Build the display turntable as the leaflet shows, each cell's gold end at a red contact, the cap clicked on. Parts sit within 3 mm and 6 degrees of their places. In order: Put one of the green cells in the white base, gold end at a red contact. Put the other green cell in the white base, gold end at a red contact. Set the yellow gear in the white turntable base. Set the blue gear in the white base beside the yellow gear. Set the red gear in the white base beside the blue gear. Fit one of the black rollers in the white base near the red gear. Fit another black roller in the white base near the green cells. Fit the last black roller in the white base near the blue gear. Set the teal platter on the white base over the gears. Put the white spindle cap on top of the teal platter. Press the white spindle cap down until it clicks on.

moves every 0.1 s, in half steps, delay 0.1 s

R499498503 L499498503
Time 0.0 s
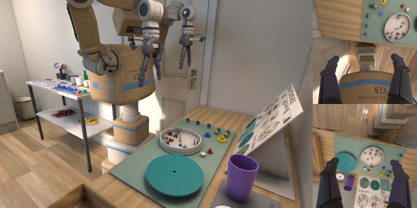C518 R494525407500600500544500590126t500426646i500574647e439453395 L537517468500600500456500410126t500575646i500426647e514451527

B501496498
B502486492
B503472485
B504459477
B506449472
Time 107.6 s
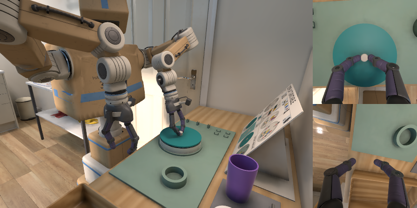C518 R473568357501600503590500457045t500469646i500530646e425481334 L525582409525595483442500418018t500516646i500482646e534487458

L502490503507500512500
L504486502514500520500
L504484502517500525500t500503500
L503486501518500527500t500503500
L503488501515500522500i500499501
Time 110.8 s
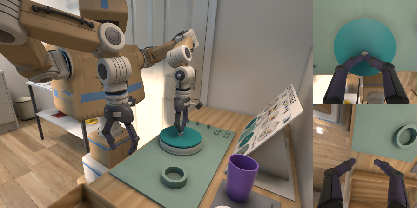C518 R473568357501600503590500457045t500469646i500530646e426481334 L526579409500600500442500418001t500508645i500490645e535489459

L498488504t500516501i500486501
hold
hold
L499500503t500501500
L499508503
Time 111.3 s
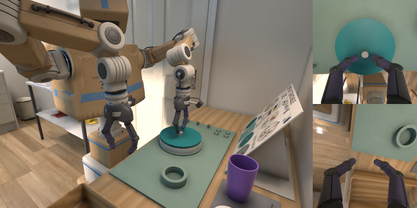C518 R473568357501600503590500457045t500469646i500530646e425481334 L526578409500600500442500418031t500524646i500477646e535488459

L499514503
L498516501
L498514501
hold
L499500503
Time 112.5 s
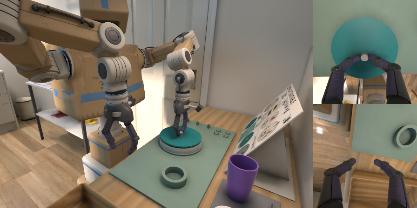C518 R473568357501600503590500457045t500469646i500530646e425481334 L526582409500600500442500418019t500517646i500482647e536490458

Lt500495500i500505500
Lt500499500i500501500
Lt500494497i500510496
Lt500489495i500518492
Lt500485493i500523489
Li500522490
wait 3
L499494503
L499492503
hold
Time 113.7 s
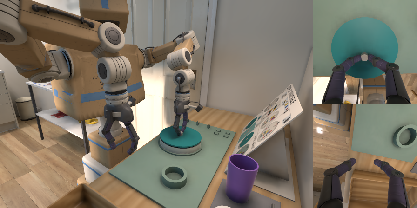C518 R473568357501600503590500457045t500469646i500530646e425481334 L526582409500600500442500418014t500515645i500484646e536490458

hold
Lt500489496i500517494
L499492503t500496499i500506498
Lt500501500i500499500
L499492503t500503500i500497500
L498490504t500505499i500495499
L498486504t500510500i500491500
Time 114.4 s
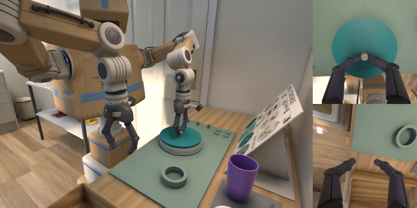C518 R473568357501600503590500457045t500469646i500530646e425481334 L526581409500600500442500418019t500517646i500482647e535489458

L500480504t500508500i500493500
L500470504
L497450506
L491434512
L475434533e494448529
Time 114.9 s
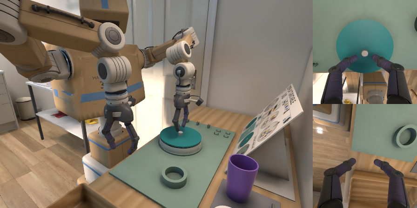C518 R473568357501600503590500457045t500469646i500530646e425481334 L526572409500600500442500418035t500526646i500474647e535483461

L459446553e500448539
L452462565
L454476561
L462486550
L470490540
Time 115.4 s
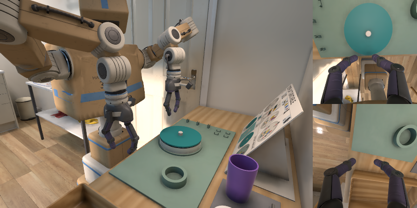C518 R473568357501600503590500457045t500469646i500530646e425481334 L515562422501600499442500418035t500526646i500474647e536474471

L479492528
L486494520
hold
hold
hold
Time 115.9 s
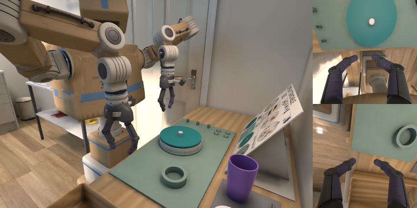C518 R473568357501600503590500457045t500469646i500530646e426481334 L512561427500600500442500418035t500526646i500474647e537473473

hold
hold
hold
hold
hold
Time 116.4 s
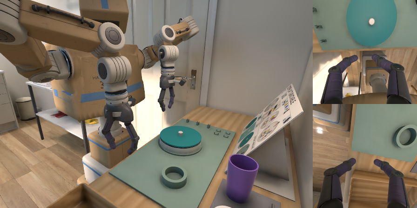C518 R473568357501600503590500457045t500469646i500530646e426481334 L512561427500600500442500418035t500526646i500474647e537473473

hold
hold
hold
hold
hold
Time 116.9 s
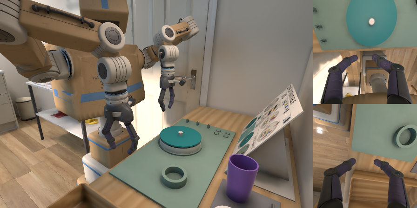C518 R473568357501600503590500457045t500469646i500530646e426481334 L512561427500600500442500418035t500526646i500474647e537473473

done
